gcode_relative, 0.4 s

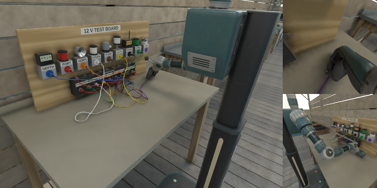R 629 -374 0, 34 24 -91, 58 -82 0, 2, tips 18 34 106, 18 59 108, 6 43 74, -10 40 66, -22 39 59. Base. Camera -196 711 557, 56 -69 -46, -76 -64 5

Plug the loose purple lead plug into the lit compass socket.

G91 G1 X-33.3 Y-6.1 Z-0.6 A0.0 B0.0 C0.0 S1.8
M100 (middle) -1.2 0.1 0.9
